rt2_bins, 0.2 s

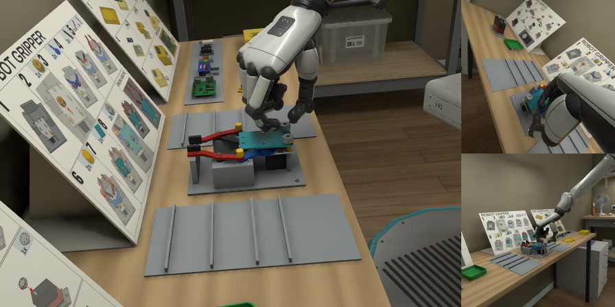R 585 13 866, 3 2 -100, 97 26 4, 9, tips 24 45 155, 25 89 157, 9 62 106, -14 57 94, -30 55 85. Camera 914 695 1255, -28 -82 -50, -93 36 -9

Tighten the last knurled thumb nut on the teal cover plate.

0 128 128 127 127 128 161 238 128 128 128 128 128 128 128 128 128 128 128 128 128 128 128
